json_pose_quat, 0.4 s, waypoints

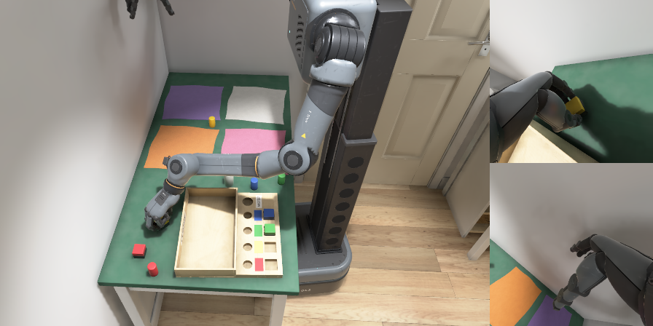R 553 -159 527, 0 0 -100, 100 0 0, 96, tips 17 -13 122, 29 106 123, 6 107 125, -18 107 121. L 576 275 35, -1 0 -100, -79 -62 1, 30, tips 17 -23 123, 26 -70 125, 6 -69 125, -13 -41 59. Base. Camera 378 1017 1051, -7 -69 -72, -100 10 0
{"right": {"position": [0.553, -0.159, 0.527], "rotation": [0.000, -0.707, -0.707, 0.000], "gripper": 0.096, "thumb": [0.017, -0.013, 0.122], "index": [0.029, 0.106, 0.123], "middle": [0.006, 0.107, 0.125], "ring": [-0.018, 0.107, 0.121]}, "left": {"position": [0.576, 0.275, 0.035], "rotation": [0.004, 0.899, -0.438, -0.003], "gripper": 0.030, "thumb": [0.017, -0.023, 0.123], "index": [0.026, -0.070, 0.125], "middle": [0.006, -0.069, 0.125], "ring": [-0.013, -0.041, 0.059]}, "base": [0.000, 0.000, 0.000]}

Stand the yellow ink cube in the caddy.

{"right": {"position": [0.552, -0.159, 0.527]}, "left": {"position": [0.566, 0.278, 0.090], "rotation": [0.004, 0.895, -0.446, -0.003], "gripper": 0.015, "thumb": [0.017, -0.030, 0.122], "index": [0.025, -0.067, 0.124], "middle": [0.006, -0.066, 0.123]}}
